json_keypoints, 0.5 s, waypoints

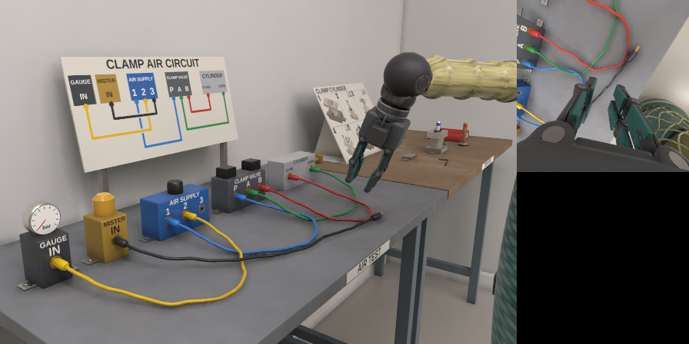R 550 -232 126, 37 -2 -93, -90 -25 -35, 32. Camera 52 607 377, 67 -70 -25, -72 -69 0
{"arm": {"points": [505.8, -229.6, 237.9, 573.0, -225.6, 135.2, 526.5, -238.6, 117.2]}}

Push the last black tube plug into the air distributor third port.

{"arm": {"points": [494.5, -278.8, 228.1, 556.2, -284.4, 122.2, 507.2, -284.0, 106.1]}}
